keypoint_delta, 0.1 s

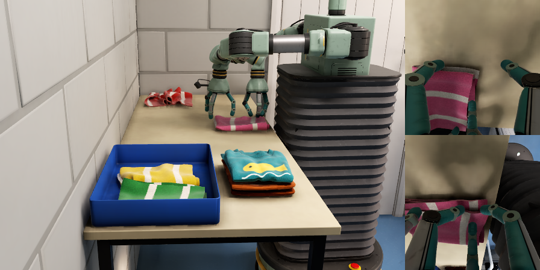R 235 466 1706, 1 99 -17, 88 -9 -46, 34, tips 0 -25 147, 22 13 147, -21 13 146. L 64 461 1704, -5 100 -1, -60 -2 80, 115, tips 0 66 147, 57 -33 146, -57 -33 147. Base. Camera 506, 0 31 95, 100 -1 0

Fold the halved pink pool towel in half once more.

R500509502504498493496498497t500500500i500500499m499501500 L500506500497501503502501496t500500500i500500500m499501500 B500500500
